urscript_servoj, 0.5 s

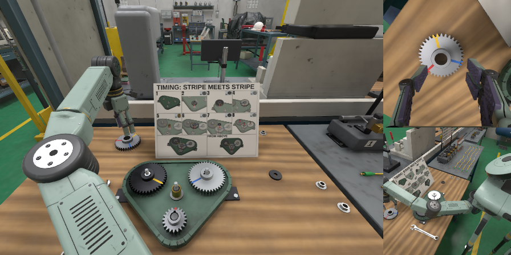R joints -66 104 82 50 84 105 44, 726 420 97, 0 -1 -100, -50 -87 1, 68. Torso joints 587. Base. Camera 242 20 484, 80 18 -57, 22 -98 0
servoj([-1.1535, 1.8107, 1.4250, 0.8801, 1.4663, 1.8406, 0.7630])
rq_move(111)
set_torso([0.587])
set_base([0.000, 0.000, 0.0000])

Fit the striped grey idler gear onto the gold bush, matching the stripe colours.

servoj([-1.1334, 1.7664, 1.4506, 0.8467, 1.4994, 1.7920, 1.0254])
rq_move(104)
set_base([0.000, 0.000, 0.0001])
